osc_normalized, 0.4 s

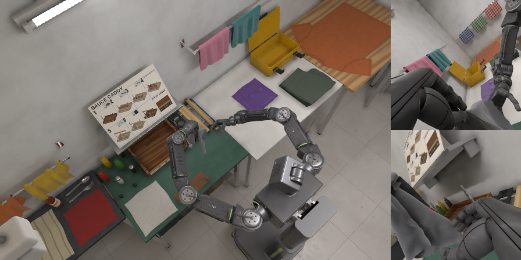R 625 -43 221, -26 95 -18, 96 27 1, 35, tips 13 16 105, 17 63 105, 3 64 106, -10 64 102, -23 65 92. L 639 69 392, 12 -46 -88, -23 85 -47, 0, tips 12 -25 104, 18 -37 103, 3 -36 105, -11 -38 103, -23 -40 92. Base. Camera -64 469 1821, 43 -23 -87, -63 -77 -10

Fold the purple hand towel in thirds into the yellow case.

[0.000, 0.000, 0.000, 0.000, 0.000, 0.000, 0.13, 0.000, 0.000, 0.000, 0.000, 0.000, 0.000, 0.000, 0.000, 0.000, 0.000, 0.000, 0.000, 0.000, 0.000, 0.000, 0.000, 0.000, 0.000, 0.000, 0.000, 0.000, 1.00, 0.000, 0.000, 0.000, 0.000, 0.000, 0.000, 0.000, 0.000, 0.000, 0.000, 0.000, 0.000, 0.000, 0.000, 0.000, 0.000, 0.000, 0.000]
